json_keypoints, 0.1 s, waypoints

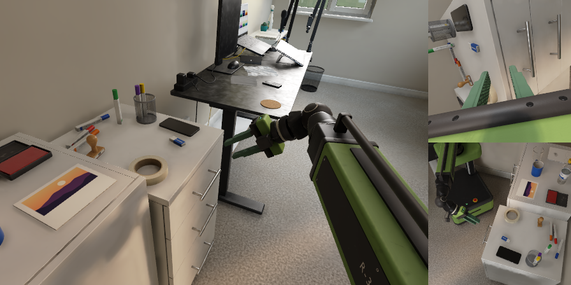R 702 -113 788, 55 57 -61, -43 -44 -79, 37. Camera 153 202 1223, 76 -35 -55, -38 -92 6
{"arm": {"points": [635.6, -180.6, 862.1, 713.7, -100.1, 810.8, 689.4, -125.3, 765.9]}}

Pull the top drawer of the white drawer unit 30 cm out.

{"arm": {"points": [634.9, -180.7, 833.5, 713.4, -100.1, 783.1, 689.6, -125.3, 737.9]}}
